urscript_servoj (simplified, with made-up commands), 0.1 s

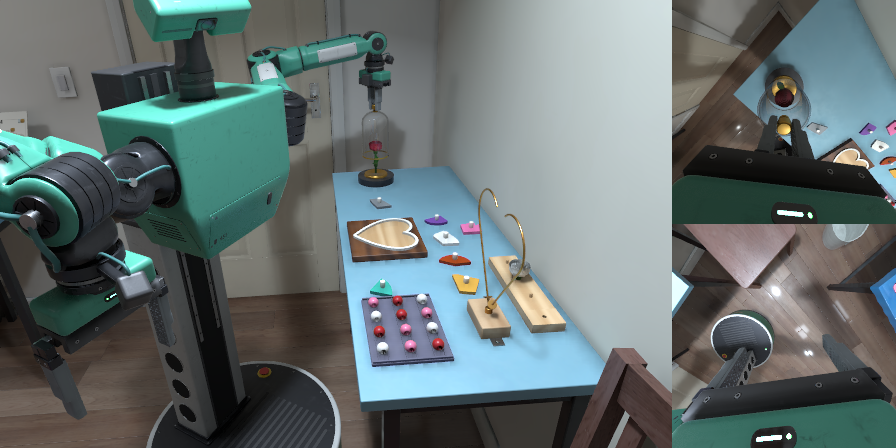R joints 21 126 -21 129 119 -73 21, 343 -463 285, 0 0 -100, 0 -100 0, 110. L joints 78 137 -73 92 99 -97 27, 58 803 279, 0 1 -100, 94 -35 0, 20. Torso joints 592. Base. Camera 760 -679 654, -46 77 -45, 87 49 -5
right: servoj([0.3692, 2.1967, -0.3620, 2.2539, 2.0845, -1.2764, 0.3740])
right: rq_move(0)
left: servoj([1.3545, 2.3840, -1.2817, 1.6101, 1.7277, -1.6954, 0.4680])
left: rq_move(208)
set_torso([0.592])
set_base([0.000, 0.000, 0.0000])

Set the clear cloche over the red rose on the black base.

left: servoj([1.3955, 2.3852, -1.3705, 1.6325, 1.6976, -1.6350, 0.4735])
left: rq_move(226)
